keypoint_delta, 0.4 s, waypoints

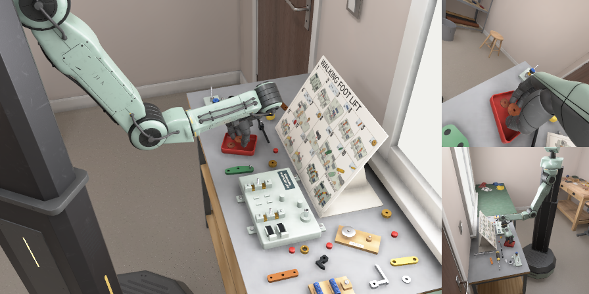R 18 921 1128, -1 100 2, -47 -3 88, 30, tips 20 31 149, 31 79 150, 8 81 150, -13 50 73. Base. Camera 965, -3 65 76, 100 5 0

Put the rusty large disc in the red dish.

R500517500502500496498500504t500498500i500501500m500501500r500500499 B500500500
